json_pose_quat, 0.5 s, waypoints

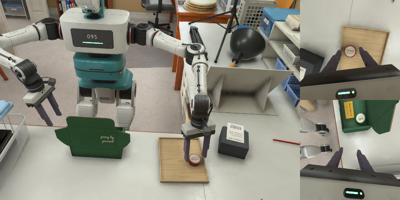R 467 -123 121, 0 21 -98, 97 -25 -6, 56. L 566 513 48, 16 6 -99, 33 -94 0, 73. Base. Camera 1235 323 871, -78 -2 -62, -5 100 4
{"right": {"position": [0.467, -0.123, 0.121], "rotation": [0.084, -0.788, -0.606, -0.063], "gripper": 0.056}, "left": {"position": [0.566, 0.513, 0.048], "rotation": [0.016, -0.982, -0.168, -0.084], "gripper": 0.073}, "base": [0.000, 0.000, 0.000]}

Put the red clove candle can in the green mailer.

{"right": {"rotation": [0.085, -0.789, -0.606, -0.063]}, "left": {"position": [0.566, 0.514, 0.027], "rotation": [0.012, -0.982, -0.169, -0.088], "gripper": 0.047}}
